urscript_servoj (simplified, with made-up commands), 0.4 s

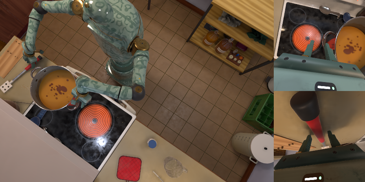R joints 72 66 -84 84 73 -52 55, 584 -479 22, 56 -10 -82, 18 98 0, 55. L joints 116 36 -92 103 -133 98 36, 560 141 299, 57 -3 -82, -4 -100 1, 36. Torso joints 369. Base. Camera 422 476 1338, -13 -9 -99, -59 81 1
right: servoj([1.2615, 1.1578, -1.4623, 1.4650, 1.2778, -0.9157, 0.9547])
right: rq_move(129)
left: servoj([2.0291, 0.6247, -1.5971, 1.7950, -2.3171, 1.7127, 0.6349])
left: rq_move(171)
set_torso([0.369])
set_base([0.000, 0.000, 0.0000])

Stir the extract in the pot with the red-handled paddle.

right: servoj([1.2457, 1.1309, -1.4631, 1.4196, 1.2689, -0.8864, 0.9355])
left: servoj([2.0281, 0.6226, -1.5974, 1.7914, -2.3168, 1.7119, 0.6337])
set_base([0.000, 0.000, -0.0001])
